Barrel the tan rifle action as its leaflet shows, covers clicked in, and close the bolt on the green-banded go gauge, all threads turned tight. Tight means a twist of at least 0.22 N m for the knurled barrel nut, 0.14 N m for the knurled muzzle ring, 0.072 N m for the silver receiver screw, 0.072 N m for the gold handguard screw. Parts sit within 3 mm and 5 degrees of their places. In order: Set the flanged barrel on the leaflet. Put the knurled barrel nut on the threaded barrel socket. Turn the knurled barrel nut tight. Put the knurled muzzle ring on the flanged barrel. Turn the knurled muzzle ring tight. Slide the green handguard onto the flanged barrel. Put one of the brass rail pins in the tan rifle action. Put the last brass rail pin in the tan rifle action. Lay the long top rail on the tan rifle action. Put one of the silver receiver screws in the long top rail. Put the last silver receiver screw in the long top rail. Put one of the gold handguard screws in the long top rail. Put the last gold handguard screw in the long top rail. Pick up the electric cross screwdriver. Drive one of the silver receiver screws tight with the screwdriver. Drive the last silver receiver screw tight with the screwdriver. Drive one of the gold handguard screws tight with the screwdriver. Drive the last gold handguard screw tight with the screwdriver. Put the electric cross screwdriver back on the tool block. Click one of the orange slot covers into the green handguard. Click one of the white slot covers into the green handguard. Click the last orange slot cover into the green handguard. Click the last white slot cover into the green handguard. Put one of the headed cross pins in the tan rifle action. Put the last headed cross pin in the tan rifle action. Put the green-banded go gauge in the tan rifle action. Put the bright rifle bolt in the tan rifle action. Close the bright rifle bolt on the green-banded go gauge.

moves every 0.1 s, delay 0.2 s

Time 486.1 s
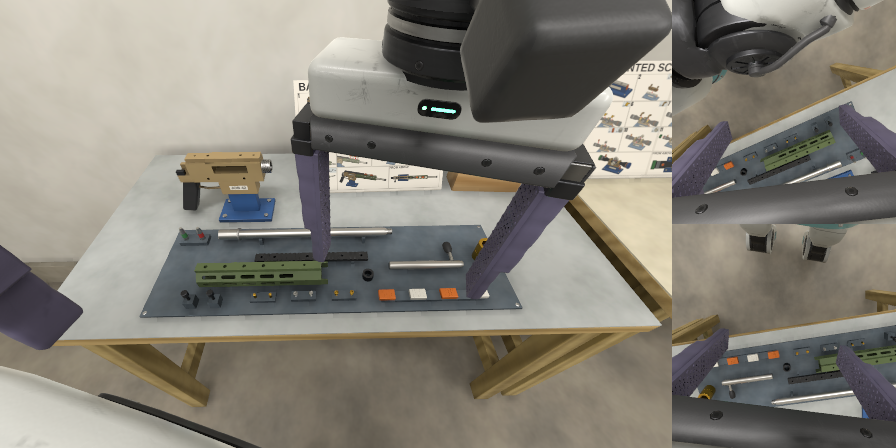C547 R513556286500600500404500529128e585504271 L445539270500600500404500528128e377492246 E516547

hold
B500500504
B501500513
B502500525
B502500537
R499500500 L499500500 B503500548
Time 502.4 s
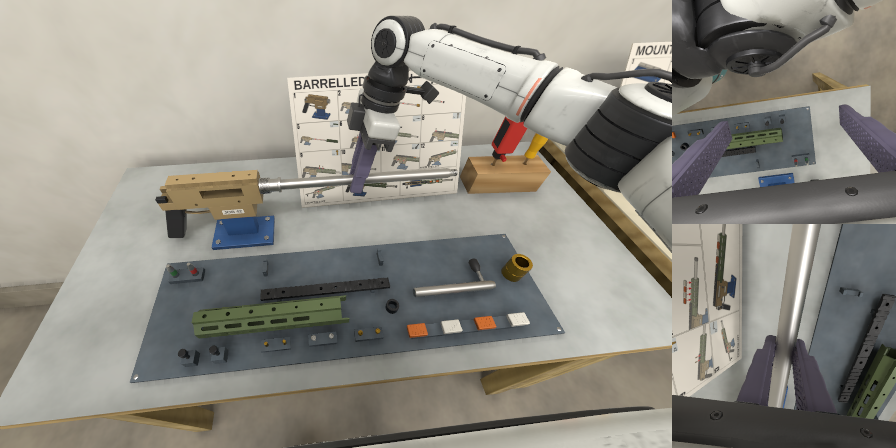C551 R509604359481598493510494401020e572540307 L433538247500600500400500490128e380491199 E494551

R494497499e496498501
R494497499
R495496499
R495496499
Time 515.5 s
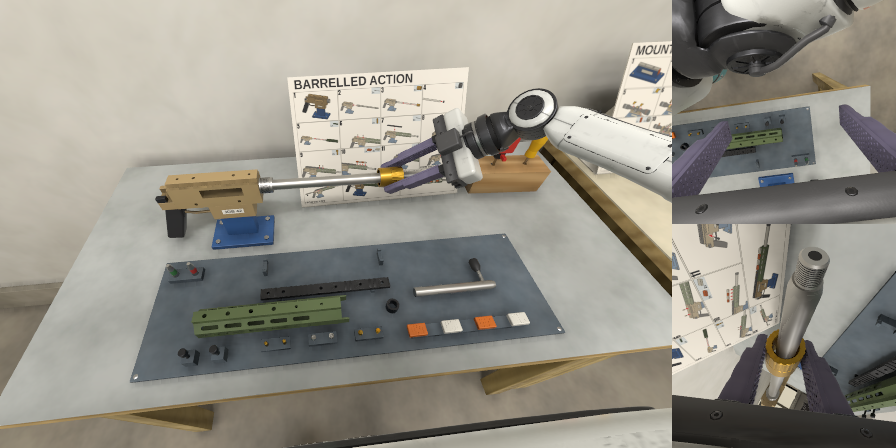C551 R523603362427566520509538408040e613552285 L433537247500600500400500490128e380491199 E494551

R446498495506500501500e478498517
R447499495510500501500e479498515
R448499496512500502500
R453497496512500502500
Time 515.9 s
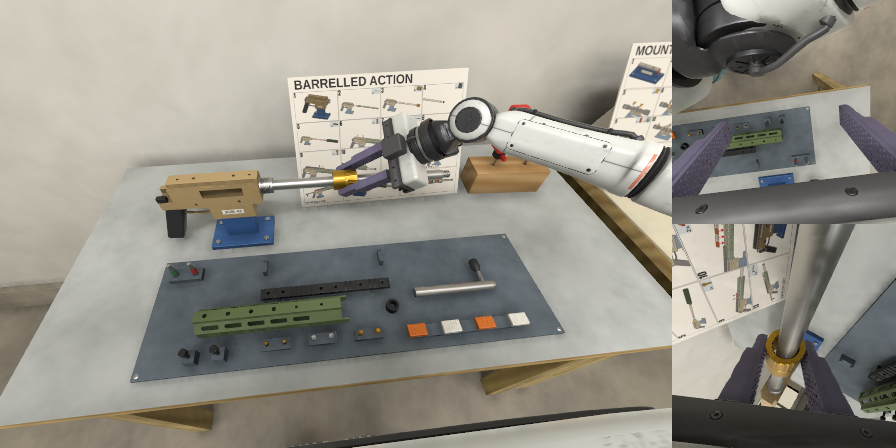C551 R496603359427564524509544411040e601552295 L433537247500600500400500490128e380491199 E494551

R460497496511500502500
R472498497509500501500
R483499498505500501500
R492499500502500501500
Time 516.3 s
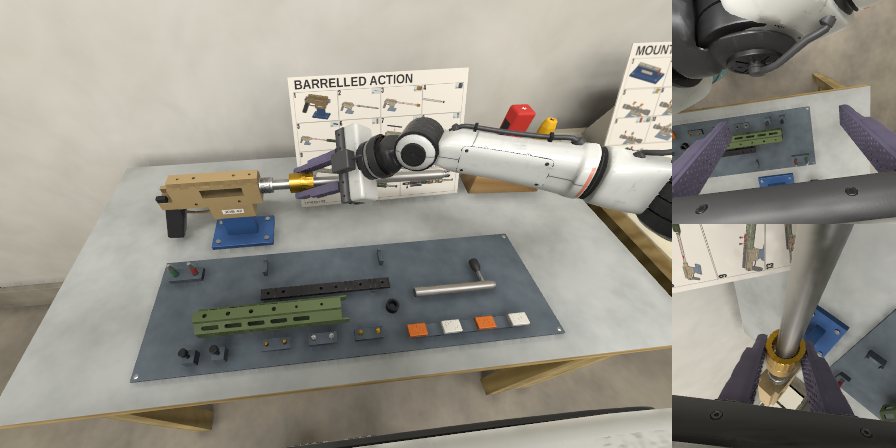C551 R478602358426558534508557418040e594552299 L433537247500600500400500490128e380491199 E494551

R498499500501500500500
hold
hold
R500500500
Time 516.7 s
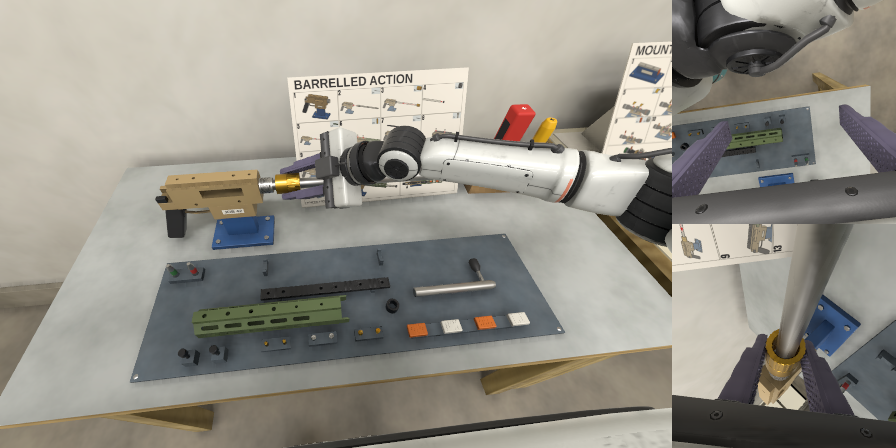C551 R474602357426556536508561421040e591554300 L433537247500600500400500490128e380491199 E494551

R498500500
R496500499
R495500499
R495500499
R496500500
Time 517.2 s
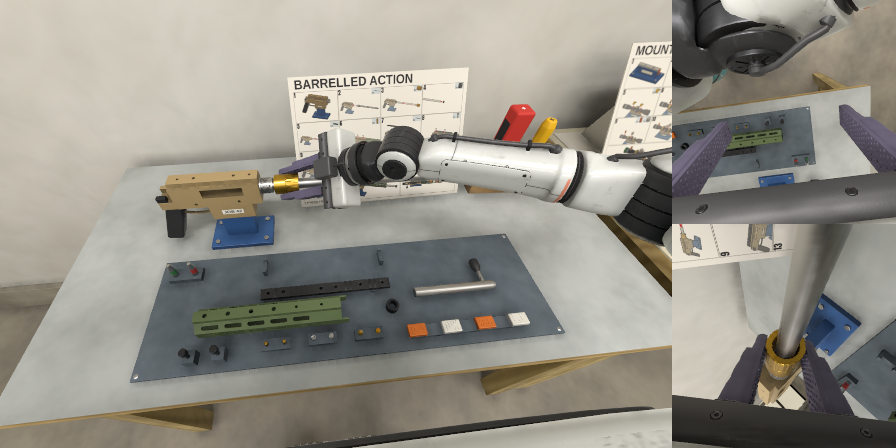C551 R472602357426556536508561421040e589554300 L433537247500600500400500490128e380491199 E494551

R496499500
R495499499
R494499499
R500500500
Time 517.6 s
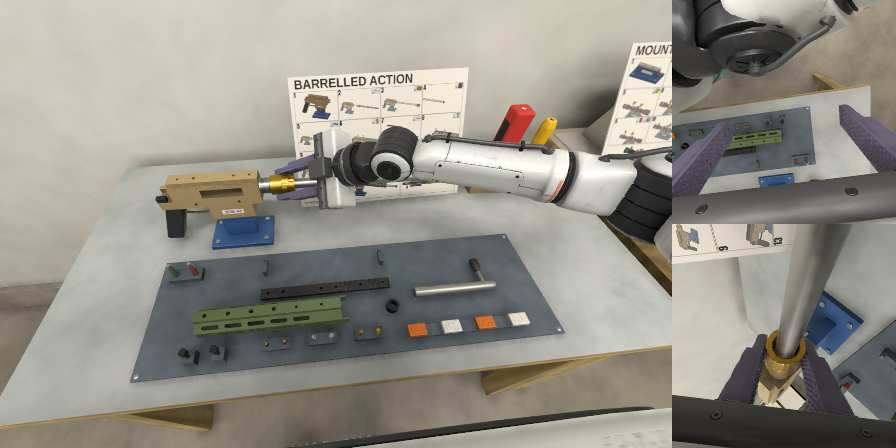C551 R471602357426556536508561421040e588554300 L433537247500600500400500490128e380491199 E494551

hold
hold
hold
hold
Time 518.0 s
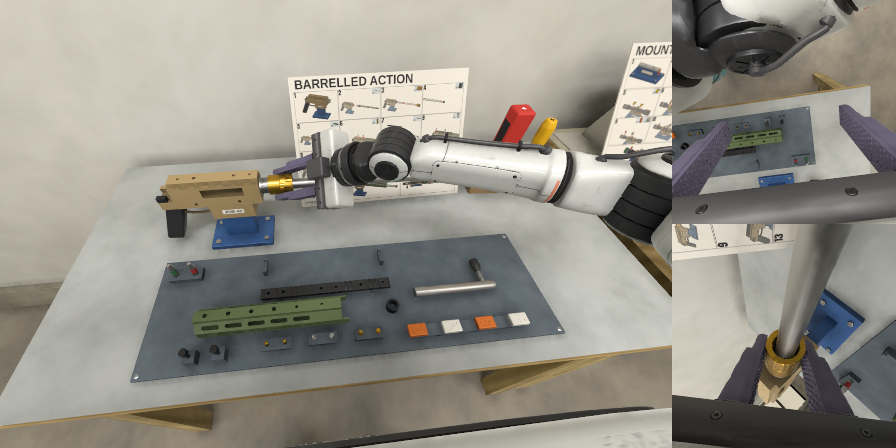C551 R470602357426556536508561421040e588555301 L433537247500600500400500490128e380491199 E494551

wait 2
R498499499
R496499499
R494499499
R495500500
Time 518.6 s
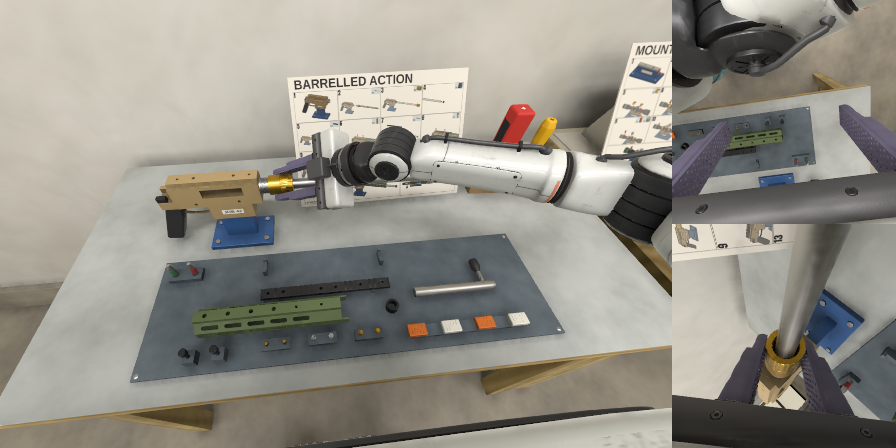C551 R470602357426556536508561421040e588555301 L433537247500600500400500490128e380491199 E494551

R495500500
R495499499
R495499499
R500500500
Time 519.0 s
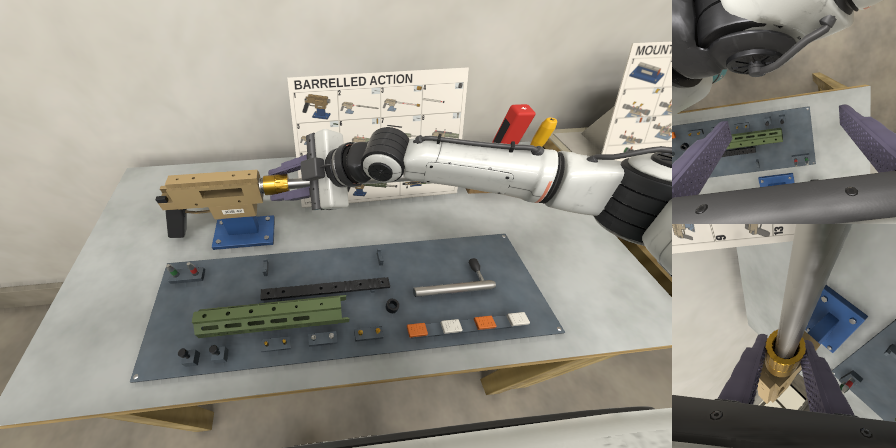C551 R467602357425556536508561422040e586555301 L433537247500600500400500490128e380491199 E494551

hold
hold
hold
hold
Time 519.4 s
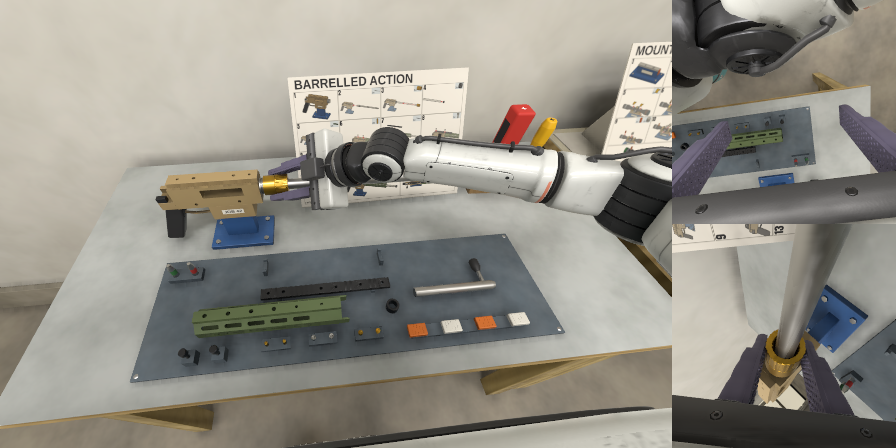C551 R467602357425556536508561422040e586555301 L433537247500600500400500490128e380491199 E494551

hold
R500500500496500499500
R500501499491500499500
R501501499485500498500
R501502499480500497500
R501502499475501497500
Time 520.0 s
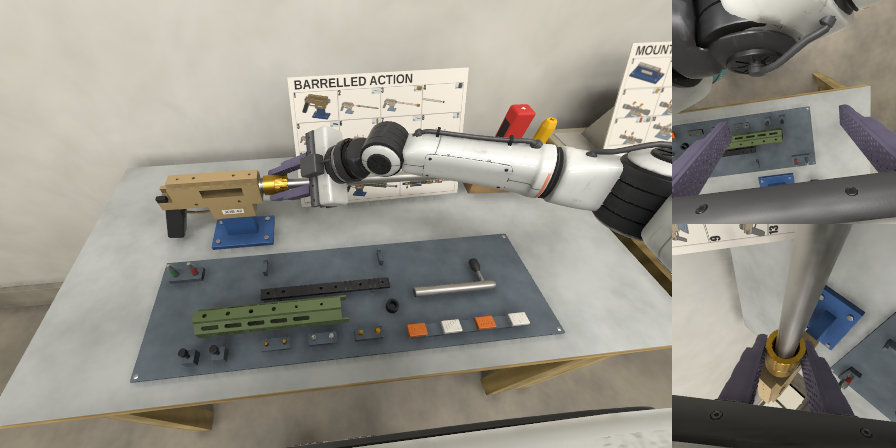C551 R468602357426559532508556418040e585554302 L433537247500600500400500490128e380491199 E494551

R501502498471500496500
R501501498473500497500
R501500498478500497500
R500500499484500498500
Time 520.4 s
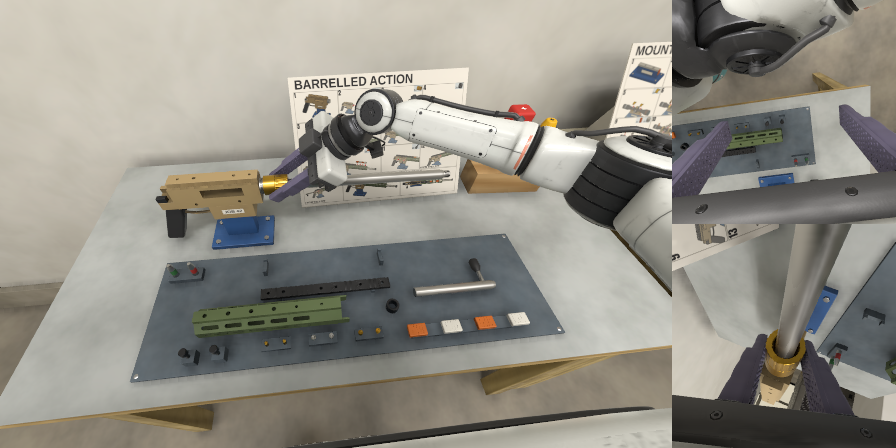C551 R468602355429570503510515402040e572552305 L433537247500600500400500490128e380491199 E494551

R500500499490500498500
R500500500496500499500
hold
hold
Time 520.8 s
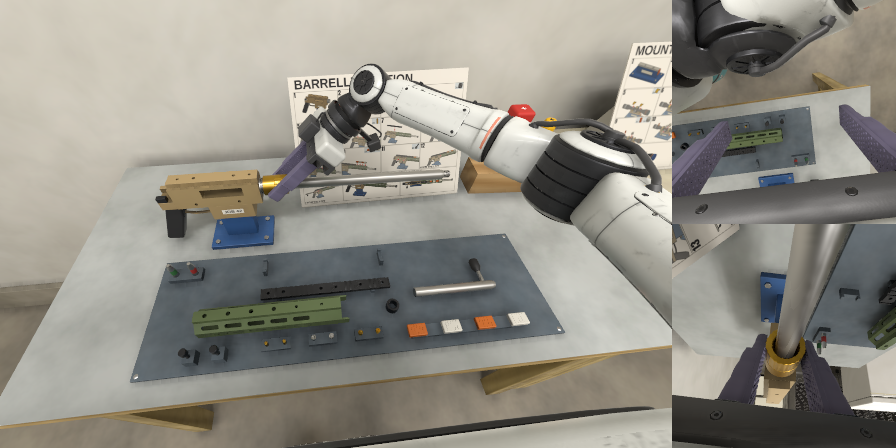C551 R468602355430571488510494401040e565552306 L433537247500600500400500490128e380491199 E494551

R500500500500500500510
R500500500500500500507
hold
hold
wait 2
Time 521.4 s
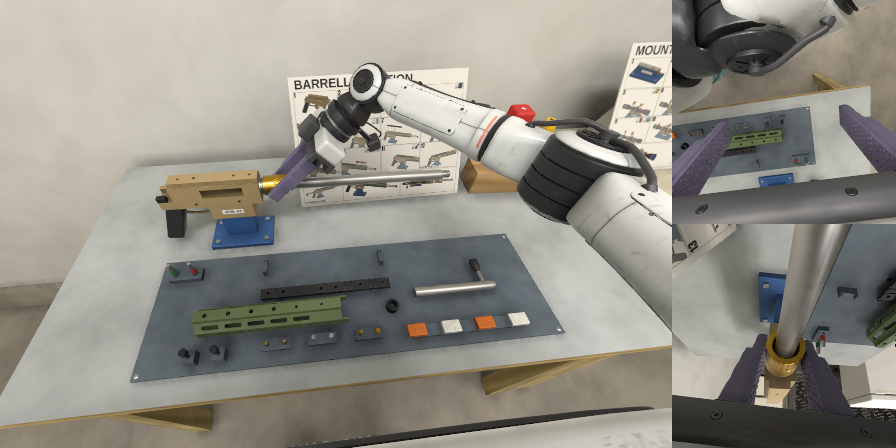C551 R468602355430571488510493401043e564552306 L433537247500600500400500490128e380491199 E494551

R501501500502501497500
R502501501506502493500
R503500501512503487500e508477503
R504501501517505481500
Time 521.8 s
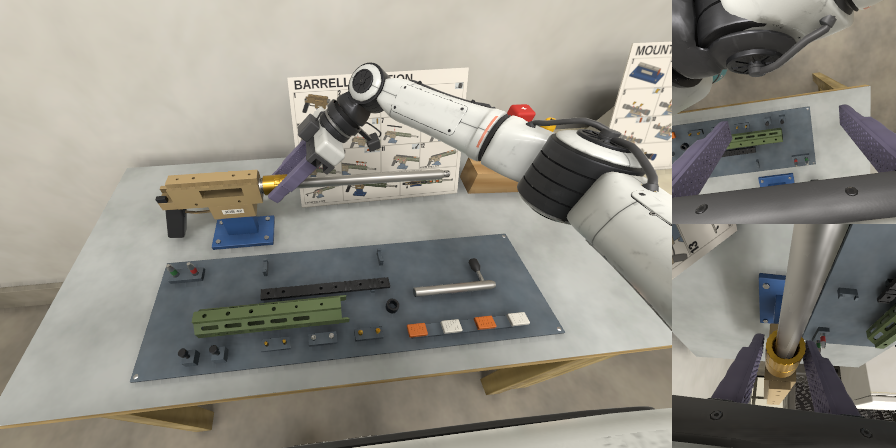C551 R468603355432572489509494401047e565551306 L433537247500600500400500490128e380491199 E494551

R505500501520506477500
R506499501521505476500
R506498502521506476500
R507497502521506477500
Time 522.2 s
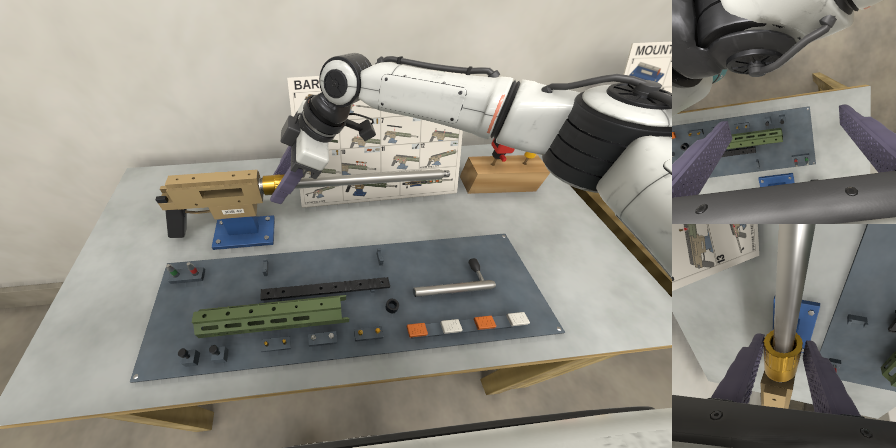C551 R469603355453587512504516401047e565539308 L433537247500600500400500490128e380491199 E494551

R506496502519505480500e466473495
R505496501514504484500
R504498499508503490500
R502502495
